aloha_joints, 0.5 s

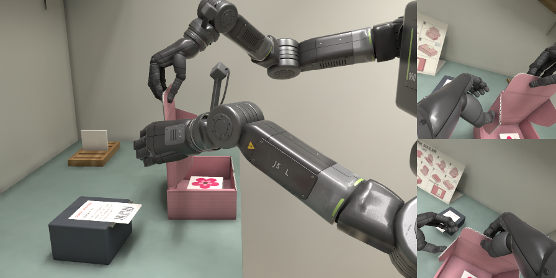R joints 78 17 -59 82 49 -77 52, 604 1 1060, 3 25 -97, 99 13 6, 0, tips 15 39 123, 19 51 125, 5 51 124, -12 51 122, -28 51 110. L joints 36 33 -33 100 44 -43 71, 585 95 980, 24 -83 -51, -97 -25 -6, 47, tips 12 -17 123, 21 -79 125, 4 -79 125, -12 -80 121, -27 -82 110. Torso joints 307. Base. Camera 405 804 1200, 12 -95 -28, -99 -13 -1
[0.635, 0.569, -0.568, 1.750, 0.761, -0.750, 1.239, 0.49, 0.012, -0.017, 0.123, 0.021, -0.079, 0.125, 0.004, -0.079, 0.125, -0.012, -0.080, 0.121, -0.027, -0.082, 0.110, 1.364, 0.297, -1.031, 1.430, 0.863, -1.348, 0.909, 0.00, 0.015, 0.039, 0.123, 0.019, 0.051, 0.125, 0.005, 0.051, 0.124, -0.012, 0.051, 0.122, -0.028, 0.051, 0.110, 0.307, 0.000, 0.000, 0.000]

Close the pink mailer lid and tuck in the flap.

[0.594, 0.465, -0.558, 1.700, 0.735, -0.623, 1.258, 0.41, 0.015, -0.019, 0.124, 0.021, -0.073, 0.125, 0.004, -0.074, 0.125, -0.012, -0.075, 0.121, -0.027, -0.078, 0.109, 1.357, 0.295, -1.037, 1.429, 0.856, -1.347, 0.920, 0.00, 0.019, 0.069, 0.107, 0.019, 0.036, 0.117, 0.005, 0.044, 0.120, -0.012, 0.047, 0.120, -0.025, 0.048, 0.109, 0.307, 0.000, 0.000, 0.000]
